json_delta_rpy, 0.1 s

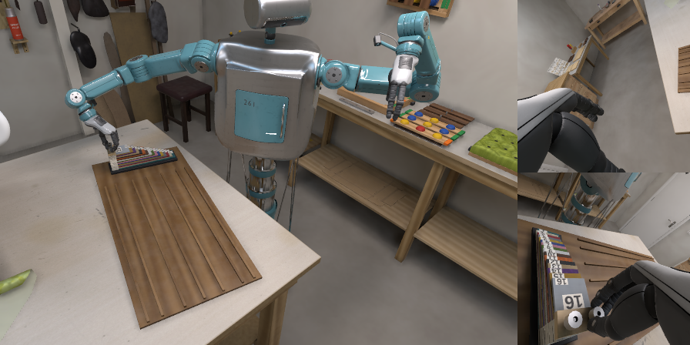R 240 -586 129, 0 0 -100, 11 99 0, 12, tips 15 32 125, 25 59 126, 6 59 126. L 315 411 510, 0 0 -100, -100 0 0, 96, tips 15 12 123, 21 -106 124, 4 -106 125. Base. Camera 1312 241 937, -79 -15 -59, -23 97 5

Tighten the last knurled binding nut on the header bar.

{"right": {"position": {"x": -0.1, "y": 0.1, "z": -0.3}, "rotation": {"roll": 0.0, "pitch": 0.0, "yaw": -1.2}, "grip": 0.00, "thumb": {"thumb_x": 0.4, "thumb_y": 4.0, "thumb_z": -0.9}, "index": {"index_x": -0.8, "index_y": -1.7, "index_z": -0.4}, "middle": {"middle_x": 0.0, "middle_y": -1.9, "middle_z": -0.4}}}
